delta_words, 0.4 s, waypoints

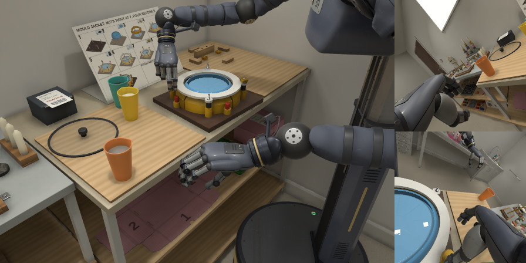R -90 487 1021, -1 100 2, 7 2 -100, 81, tips 16 -14 122, 23 82 125, 7 82 125, -10 40 66, -21 39 59. L 0 479 517, -50 87 0, 87 50 -1, 44, tips 15 -18 124, 21 -76 125, 4 -77 125, -12 -77 121, -27 -78 109. Base. Camera 1396, 0 56 83, 100 1 0

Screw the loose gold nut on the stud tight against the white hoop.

R left 19 down 5 away 30 tipnear 1 ccw 9 tipright 1 close 23t499520504i500496500m499496499r500500498l500500498 L right 1 near 3 tipaway 0 open 1t500500500i500500500m500500500r500500500l500500500 B500500501
